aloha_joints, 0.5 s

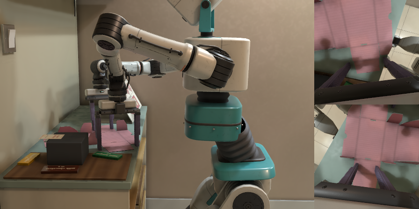R joints 74 41 -74 89 -93 91 -70, 491 -189 15, -8 15 -99, 89 45 0, 65. L joints 111 13 -121 108 -75 62 22, 373 42 12, -2 3 -100, -89 -46 0, 128. Torso joints 289. Base. Camera 104 1290 412, 10 -98 -19, -99 -10 1
[1.944, 0.223, -2.111, 1.879, -1.303, 1.082, 0.384, 1.00, 1.287, 0.710, -1.295, 1.547, -1.626, 1.597, -1.229, 0.50, 0.289, 0.000, 0.000, 0.000]

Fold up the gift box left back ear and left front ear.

[1.924, 0.199, -2.105, 1.845, -1.331, 1.046, 0.395, 1.00, 1.271, 0.705, -1.301, 1.530, -1.631, 1.578, -1.249, 0.50, 0.287, 0.000, 0.000, 0.000]
